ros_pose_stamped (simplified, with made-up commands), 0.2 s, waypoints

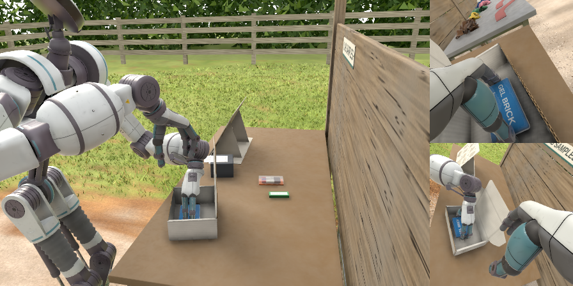R 517 -239 352, 0 0 -100, 63 77 0, 80, tips 21 8 153, 30 108 154, 6 108 154. L 505 -20 25, -7 -1 -100, -12 99 0, 119, tips 21 20 149, 30 -130 154, 6 -129 155. Base. Camera 745 -1224 758, -10 93 -34, 99 9 -3
right_pose: {position: {x: 0.5174, y: -0.2386, z: 0.3519}, orientation: {x: 0.337, y: 0.942, z: -0.002, w: 0.001}}
right_gripper: {position: 0.0801}
right_thumb: {thumb_x: 0.0208, thumb_y: 0.0079, thumb_z: 0.1529}
right_index: {index_x: 0.0296, index_y: 0.1084, index_z: 0.1544}
right_middle: {middle_x: 0.0055, middle_y: 0.1085, middle_z: 0.1544}
left_pose: {position: {x: 0.5054, y: -0.0200, z: 0.0251}, orientation: {x: 0.061, y: -0.998, z: 0.004, w: 0.035}}
left_gripper: {position: 0.1190}
left_thumb: {thumb_x: 0.0214, thumb_y: 0.0205, thumb_z: 0.1494}
left_index: {index_x: 0.0299, index_y: -0.1295, index_z: 0.1536}
left_middle: {middle_x: 0.0061, middle_y: -0.1290, middle_z: 0.1548}
base: {forward: 0.0000, left: 0.0000, turn_left: 0.000}

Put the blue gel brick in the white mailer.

right_pose: {position: {x: 0.5178, y: -0.2379, z: 0.3521}, orientation: {x: 0.337, y: 0.942, z: -0.003, w: 0.001}}
right_thumb: {thumb_x: 0.0209, thumb_y: 0.0080, thumb_z: 0.1529}
right_index: {index_x: 0.0301, index_y: 0.1078, index_z: 0.1544}
right_middle: {middle_x: 0.0055, middle_y: 0.1087, middle_z: 0.1544}
left_pose: {position: {x: 0.5054, y: -0.0194, z: 0.0290}, orientation: {x: 0.062, y: -0.998, z: 0.005, w: 0.034}}
left_thumb: {thumb_x: 0.0220, thumb_y: 0.0245, thumb_z: 0.1474}
left_index: {index_x: 0.0298, index_y: -0.1398, index_z: 0.1486}
left_middle: {middle_x: 0.0061, middle_y: -0.1364, middle_z: 0.1514}
